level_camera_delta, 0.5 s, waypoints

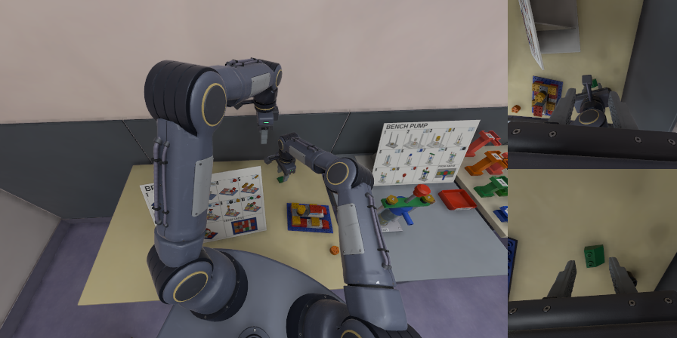R 139 775 534, 0 100 0, -39 0 92, 46. L 33 496 518, 0 100 0, -7 0 100, 46. Base. Camera 827, 0 81 59, 100 0 0

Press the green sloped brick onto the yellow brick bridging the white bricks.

R498504503501496500500 L500500500500500500500 B500500500
